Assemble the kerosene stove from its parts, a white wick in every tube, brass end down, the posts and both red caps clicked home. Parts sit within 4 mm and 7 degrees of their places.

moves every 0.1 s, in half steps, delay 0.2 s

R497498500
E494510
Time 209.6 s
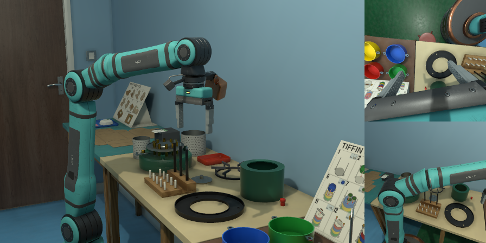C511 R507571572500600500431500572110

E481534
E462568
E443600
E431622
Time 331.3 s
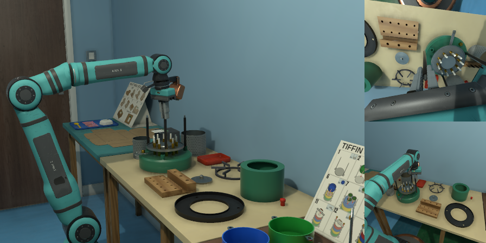C511 R478589716508600506430501572010

R490530516
hold
hold
R499500499
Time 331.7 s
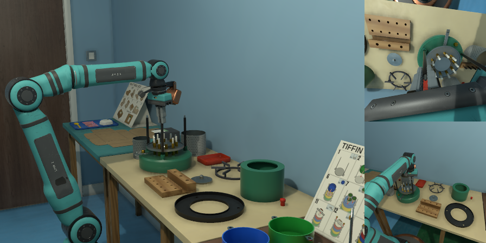C511 R476595720507600507430500572010

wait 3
R499502499
R499506499
R499510499
R497510497
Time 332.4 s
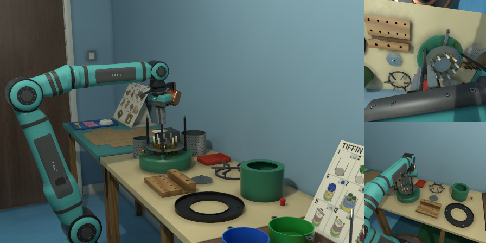C511 R476596720507600507430500572010

R497510497
R497510497
R499512499
R499512499
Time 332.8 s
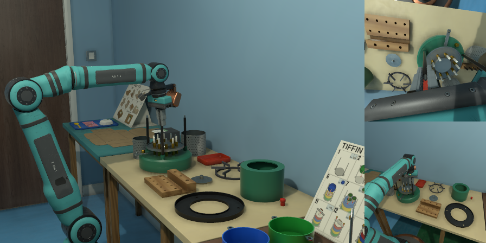C511 R476598720507599507430500572010

R499512499
R499510499
R499510499
R499510499
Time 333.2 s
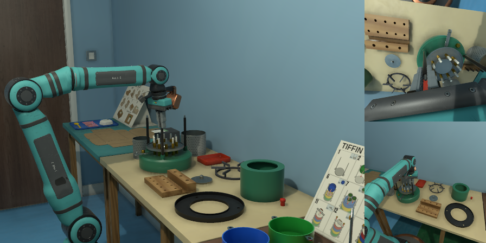C511 R476600720507600507430500572010

R499512499
R499512499
R499510499
R499514499
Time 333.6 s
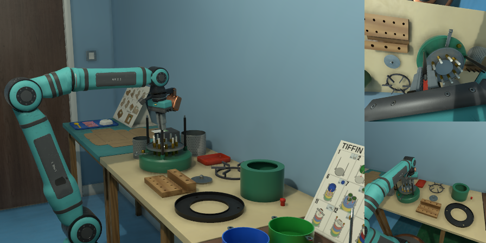C511 R476603720507600507430500572010

R499518499
R499522499
R499498499500500500500
hold
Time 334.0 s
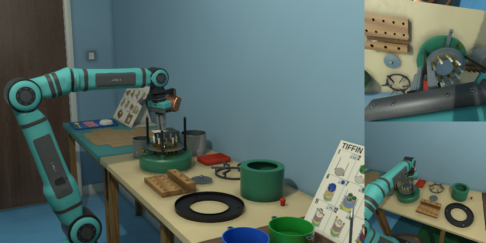C511 R476603720507599507430500572010

hold
hold
hold
hold
R499494499
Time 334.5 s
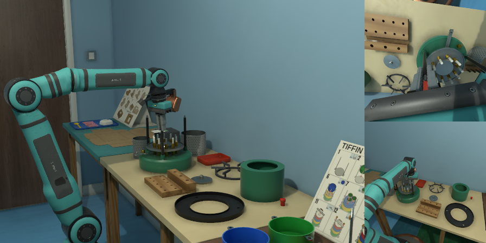C511 R476603720507599507430500572010

R499492499
hold
hold
hold
R499498499
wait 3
R499498499500500500517
hold
hold
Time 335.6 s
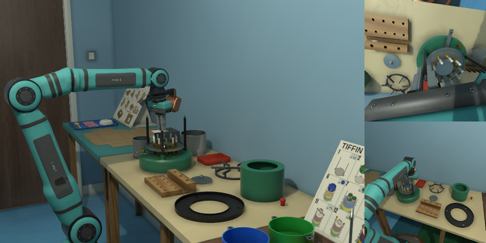C511 R476603720507599507430500572010

hold
R499492499
R499474499
R499450499
R497420500
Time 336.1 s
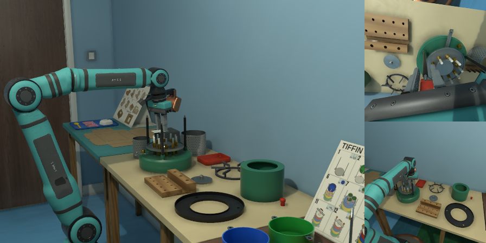C511 R476603720507599507430500572027

R494404511501500499500
R482402536504500496500
R470416565508500491500
R456438594511500489500
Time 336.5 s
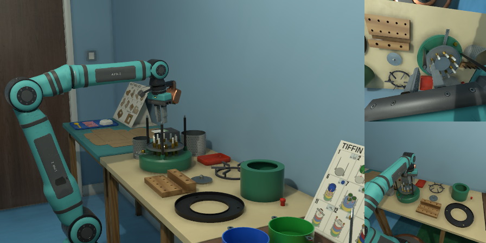C511 R476592721508599507430500572027

R446460615514500486500
R441478627515500484500
R440490631518500484540
R440498631518500484540
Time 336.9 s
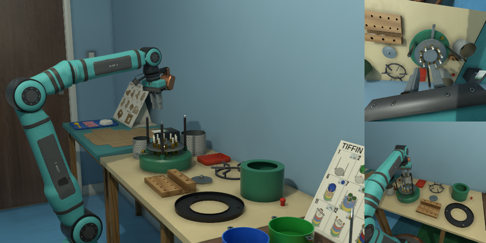C511 R470580735514598512430501572027

R440506631518500484540
R440518631518500484540
R441536624517498486536
R446558617515498487500
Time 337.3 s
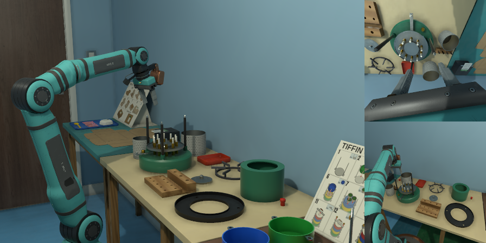C511 R461579757523595521431501572073

R452580604514498488500
R459600585513500490500
R467614566511500491500
R477624547508500494500
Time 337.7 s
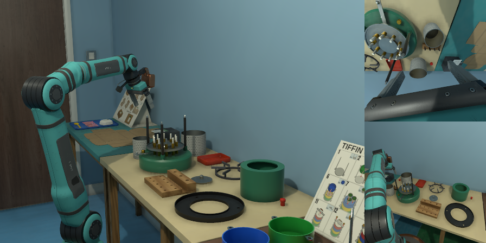C511 R451589779531590529430501572109

R485624530
R490610516
R494588506
R497562500
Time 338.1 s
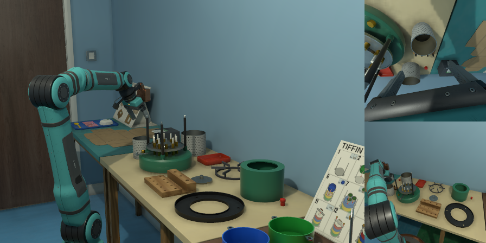C511 R447607787535588533431501572109

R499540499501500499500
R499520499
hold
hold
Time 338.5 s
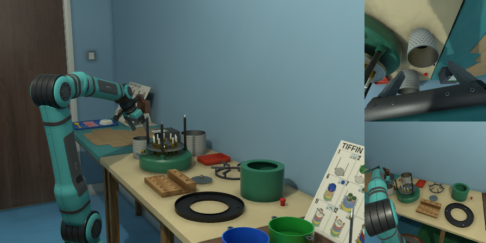C511 R447620788535588533431500572109

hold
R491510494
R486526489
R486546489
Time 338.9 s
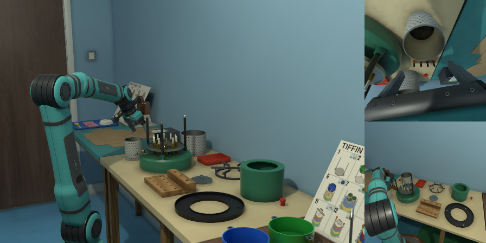C511 R447621788535587533431500572109

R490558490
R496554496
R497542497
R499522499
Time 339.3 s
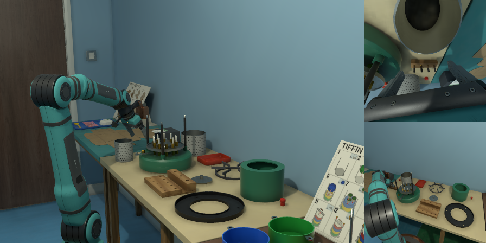C511 R445628787535587534431500572109

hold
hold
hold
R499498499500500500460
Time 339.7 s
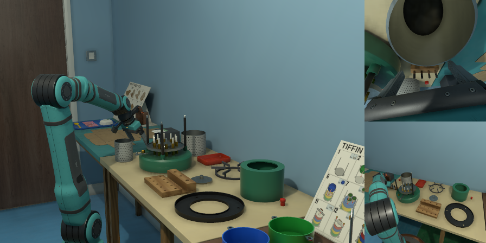C511 R445634786535587533431500572109

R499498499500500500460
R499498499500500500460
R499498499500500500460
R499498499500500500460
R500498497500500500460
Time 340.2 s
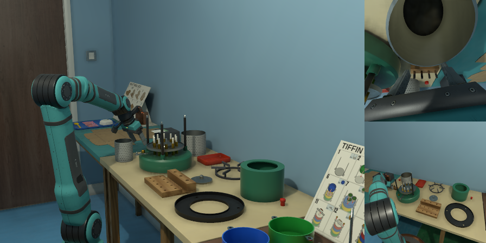C511 R445634786535588533431500572069

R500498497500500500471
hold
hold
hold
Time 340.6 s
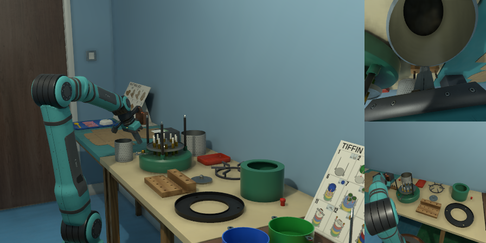C511 R445634786535588533431500572000

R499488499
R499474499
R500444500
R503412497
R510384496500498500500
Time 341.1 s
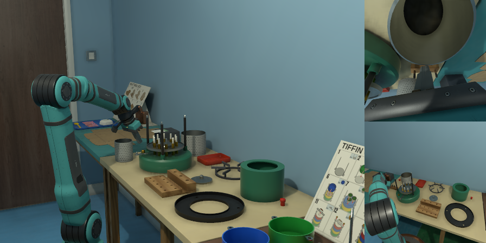C511 R445632786535588533431500572000

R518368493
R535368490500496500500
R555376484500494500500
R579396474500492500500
